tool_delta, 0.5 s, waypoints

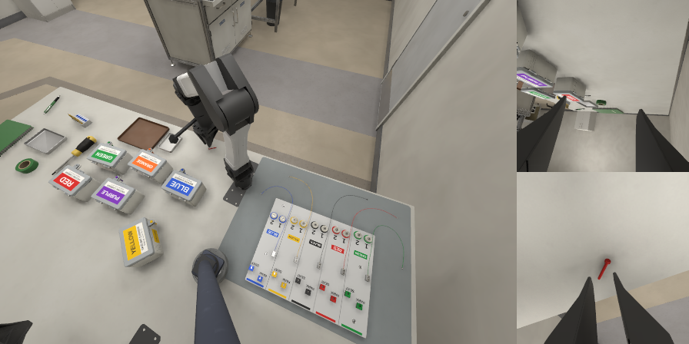R -211 581 454, 12 99 5, -77 6 64, 23. L -479 442 -121, -44 72 54, -80 -3 -61, 75. Camera 627, 0 88 48, 100 0 0

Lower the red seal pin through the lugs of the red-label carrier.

R498501501501500386500 L500500500500500500500
